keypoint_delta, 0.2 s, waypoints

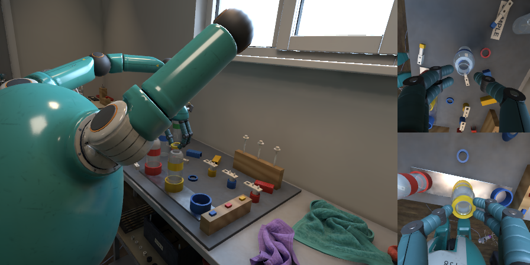R -55 304 804, 5 100 2, 82 -3 -57, 33, tips 0 -27 145, 12 23 146, -12 23 146. L -139 288 1124, -2 100 -2, 67 3 75, 33, tips 0 25 145, 12 -25 146, -12 -25 147. Base. Camera 510, 2 31 95, 100 -8 0

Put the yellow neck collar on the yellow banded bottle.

R502505503507500484483500501t500514496i500491498m500491498 L500500500503499503497499496t500501500i500500500m500500500 B500500500
